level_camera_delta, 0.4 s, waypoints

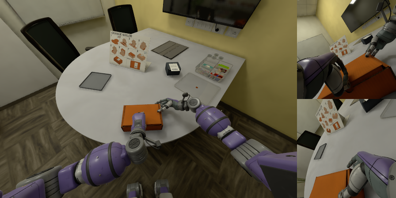R 60 541 360, -93 28 -23, -8 47 88, 52, tips 10 1 124, 15 92 126, 6 44 74, -10 40 66. L -34 522 252, 1 91 42, 10 42 -90, 0, tips 17 -40 105, 20 -51 107, 7 -46 60, -10 -44 54. Base. Head -6 52. Camera 1362, 0 79 62, 100 0 0

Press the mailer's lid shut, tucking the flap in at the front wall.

R501500501500500500496t501503501i500500500m500500500r500500500 L500521499500500500500t501493496i501505496m500501507r500502505 E500500
